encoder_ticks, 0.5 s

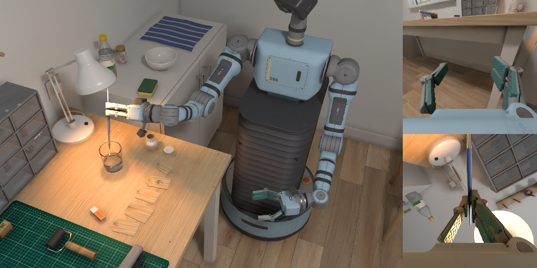R joints 64 10 58 -72 -90 89, 531 -515 971, 2 -98 -19, 85 -8 51, 6. L joints 18 4 59 96 -64 78, 491 43 649, 47 -88 -7, -88 -47 0, 91. Torso joints 147. Camera 1392 184 1846, -68 -28 -68, -39 92 0
2770,2161,2711,1232,1028,3059,6,2253,2098,2720,3140,1319,2934,91,147

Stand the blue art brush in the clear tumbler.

2761,2142,2533,1201,1066,3203,0,2253,2098,2720,3140,1319,2934,91,147
